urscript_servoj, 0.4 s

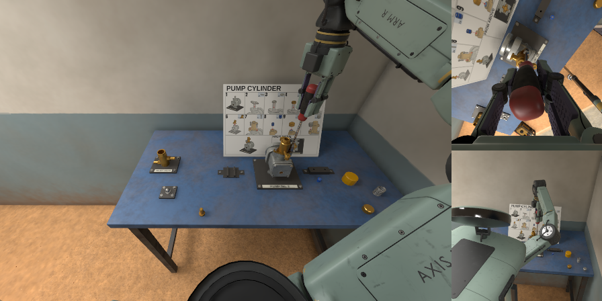R joints 57 122 -73 82 -59 109 79, 710 -67 302, 0 -1 -100, -70 -72 1, 30. Torso joints 598. Base. Camera 235 24 533, 70 21 -69, 29 -96 0
servoj([0.9889, 2.1244, -1.2753, 1.4240, -1.0378, 1.9054, 1.3833])
rq_move(192)
set_torso([0.598])
set_base([0.000, 0.000, 0.0000])

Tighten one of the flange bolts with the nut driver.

servoj([0.9930, 2.1352, -1.2899, 1.4222, -1.0214, 1.8899, 2.3431])
rq_move(212)
